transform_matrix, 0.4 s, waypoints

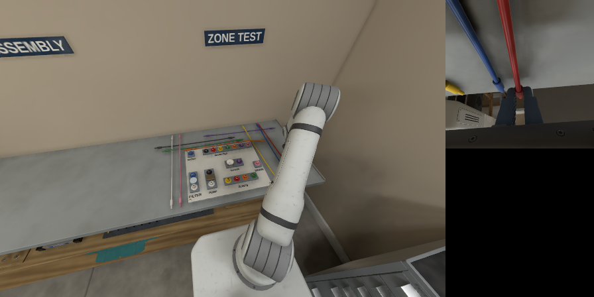R 345 -341 30, -69 0 -72, 0 -100 1, 10. Base. Head -13 46. Camera 4 131 675, 68 -15 -72, -22 -97 0
matrix: 0.720 -0.001 -0.694 0.345 -0.005 -1.000 -0.003 -0.341 -0.694 0.005 -0.720 0.030; gripper: 0.010
base: 0.000 0.000 0.000
head: -0.225 0.802

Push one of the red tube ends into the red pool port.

matrix: 0.912 0.225 -0.344 0.355 0.210 -0.974 -0.080 -0.294 -0.353 0.001 -0.936 0.103; gripper: 0.000
